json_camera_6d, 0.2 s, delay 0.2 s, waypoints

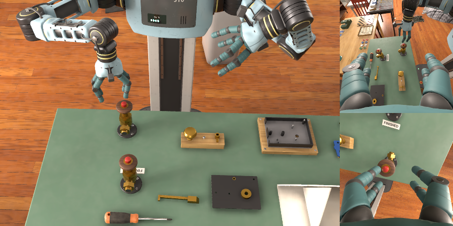R -185 -64 1311, 3 77 63, -97 17 -15, 61, tips 19 -39 131, 19 39 131, -19 38 131, -19 -39 131. L 134 -164 1099, -81 37 45, 8 -69 72, 112, tips 19 66 131, 19 -66 131, -19 -66 131, -19 66 131. Base. Camera 1159, 1 -64 -77
{"right": {"position": [-0.185, -0.064, 1.311], "rotation": [0.221, 0.610, -0.761, -0.975, 0.166, -0.150], "gripper": 0.061, "thumb": [0.019, -0.039, 0.131], "index": [0.019, 0.039, 0.131], "middle": [-0.019, 0.038, 0.131], "ring": [-0.019, -0.039, 0.131]}, "left": {"position": [0.134, -0.164, 1.099], "rotation": [-0.577, -0.622, -0.530, 0.085, -0.690, 0.718], "gripper": 0.112, "thumb": [0.019, 0.066, 0.131], "index": [0.019, -0.066, 0.131], "middle": [-0.019, -0.066, 0.131], "ring": [-0.019, 0.066, 0.131]}, "base": [0.000, 0.000, 0.000]}

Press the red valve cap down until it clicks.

{"right": {"position": [-0.252, -0.081, 1.299], "rotation": [0.195, 0.387, -0.901, -0.977, 0.162, -0.141], "gripper": 0.061, "thumb": [0.019, -0.039, 0.131], "index": [0.019, 0.039, 0.132], "middle": [-0.019, 0.039, 0.131], "ring": [-0.019, -0.039, 0.132]}, "left": {"position": [0.133, -0.164, 1.099], "rotation": [-0.578, -0.622, -0.528, 0.084, -0.690, 0.719], "gripper": 0.112, "thumb": [0.019, 0.066, 0.131], "index": [0.019, -0.066, 0.131], "middle": [-0.019, -0.066, 0.131], "ring": [-0.019, 0.066, 0.131]}, "base": [0.000, 0.000, 0.000]}
